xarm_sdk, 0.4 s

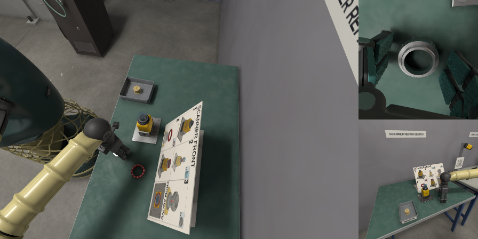R 554 -339 23, 1 0 -100, 79 -61 0, 76. Camera 792 -606 813, 7 44 -89, 99 -12 2
arm.set_servo_cartesian([553.7, -338.6, 23.3, 179.7, -0.2, 52.6])
arm.set_gripper_position(579)

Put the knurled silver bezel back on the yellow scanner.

arm.set_servo_cartesian([554.1, -339.3, 19.9, 179.7, -0.3, 52.6])
